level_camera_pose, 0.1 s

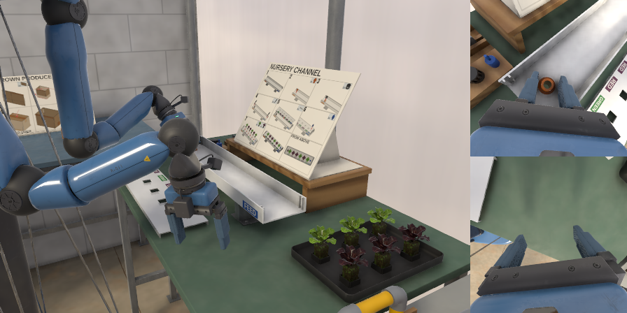R -77 412 678, 14 99 6, 92 -10 -38, 94. L -157 385 1256, 62 72 -30, -44 0 -90, 40. Base. Camera 1321, -1 33 95, 100 2 0
R481603420514599506592490462094 L461596564562572470456500410040 B500500500

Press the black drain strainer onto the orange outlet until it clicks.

L461594564562572470456500410044
